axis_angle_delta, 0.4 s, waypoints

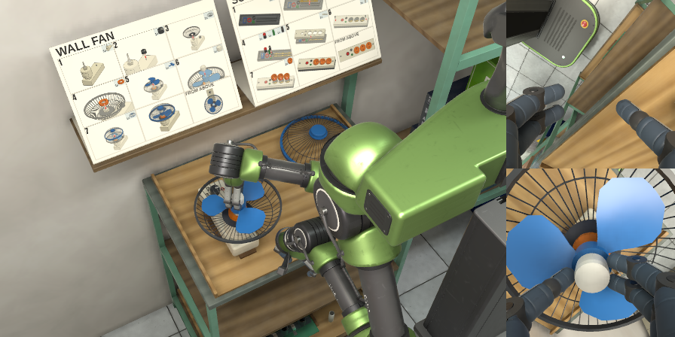R 483 272 1071, -1 1 -100, -74 67 1, 31, tips 0 -24 145, 12 25 147, -12 23 147. L 262 205 998, 1 -22 -98, 85 51 -11, 51, tips 0 35 146, 12 -34 147, -12 -34 146. Base. Camera -407 675 2354, 57 -29 -77, -47 -88 -1

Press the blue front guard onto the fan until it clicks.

right position: 0.0 0.1 0.0; rotation: 0.01 -0.01 1.00 58.5; gripper: 3.6; thumb: 0.0 -0.1 0.0; index: 0.0 0.0 -0.1; middle: 0.0 0.2 -0.1
left position: 0.0 -0.1 0.0; rotation: 0.91 -0.41 -0.04 0.1; gripper: 5.2; thumb: 0.0 0.0 0.0; index: 0.0 0.0 0.0; middle: 0.0 0.0 0.0
base: 0.0 0.0 0.0
